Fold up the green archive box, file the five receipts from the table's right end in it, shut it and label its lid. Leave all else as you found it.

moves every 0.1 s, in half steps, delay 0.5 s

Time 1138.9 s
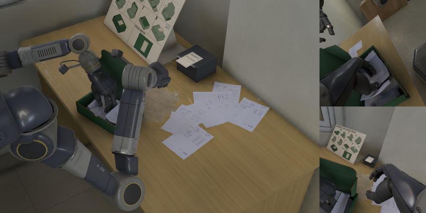C542 R490715519480589540568483572034t515523624i524571626m506571625r490540566l479540559e474730425 L449749535499600501425498566027t515474624i524432625m506432625r490460565l479461559e358717553

R444520470493438481500 L441470553481442490500e432532463
R441520483492438481500t500499500 L443472555482442492500
R439522504492438481500 L448474558482440492500
R442520526492438481500 L461474563484440492500
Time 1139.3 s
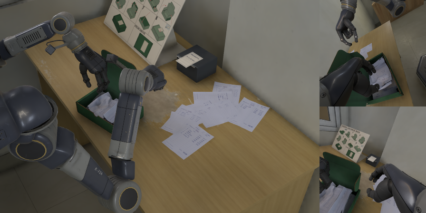C542 R484717514479591536557481580022t516530623i523566625m506568624r490540565l479539559e471733420 L440731540504600494410506543034t515478624i524429625m506429625r490460566l479461559e346718552

R448518541492440481500 L482476570484442492500
R452516548493440481500 L507482572482442492500
R452516550493438481500 L529488569482440492500e517496510
R454516550493440481500 L549492560484442492500e529492518
